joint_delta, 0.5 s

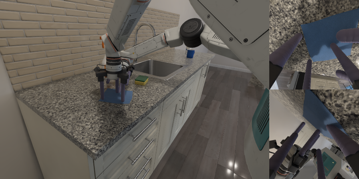R joints 106 17 32 53 54 -108 4, 678 -71 49, -42 79 -44, 20 -39 -90, 94. L joints 134 -13 22 79 8 -64 74, 648 -12 26, 0 1 -100, 47 -88 -1, 94. Torso joints 698. Camera 227 429 341, 52 -75 -42, -81 -58 4

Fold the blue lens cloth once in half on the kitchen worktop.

R489500497501496514484500 L487495496503493519491500
